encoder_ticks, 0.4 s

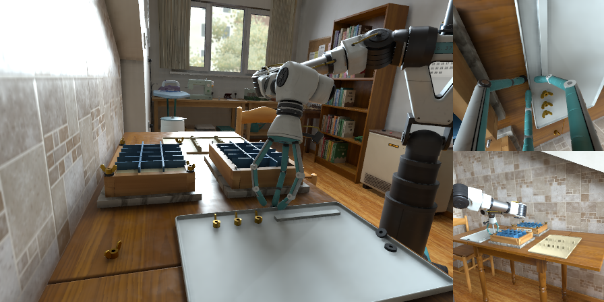R joints 48 64 -54 117 56 -76 42, 603 -345 21, 32 2 -95, 94 9 33, 27, tips 0 -18 198, 18 11 199, -19 11 199. Torso joints 273. Base. Camera 1143 -177 288, -85 -47 -26, -49 87 5
2593,2782,1431,3377,2686,1178,2526,27,0,-18,198,18,11,199,-19,11,199,273,0,0,2048

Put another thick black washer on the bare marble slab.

2578,2807,1435,3390,2691,1195,2524,32,0,-25,200,18,11,199,-19,11,199,273,0,0,2048
